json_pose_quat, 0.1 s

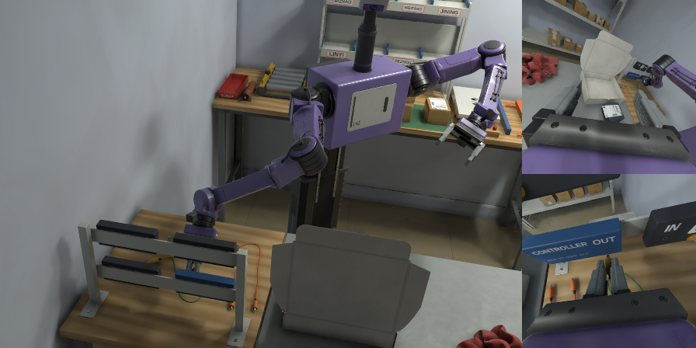R 286 -755 116, 56 -52 -64, -68 -74 0, 12. L 460 53 397, 31 -92 -25, -87 -38 32, 94. Base. Camera 1415 -1247 1222, -72 45 -53, 51 86 4
{"right": {"position": [0.286, -0.755, 0.116], "rotation": [0.153, 0.845, -0.329, 0.393], "gripper": 0.012}, "left": {"position": [0.460, 0.053, 0.397], "rotation": [0.434, 0.710, -0.348, 0.432], "gripper": 0.094}, "base": [0.000, 0.000, 0.000]}

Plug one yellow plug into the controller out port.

{"right": {"position": [0.294, -0.763, 0.116], "rotation": [0.155, 0.843, -0.333, 0.392], "gripper": 0.000}}
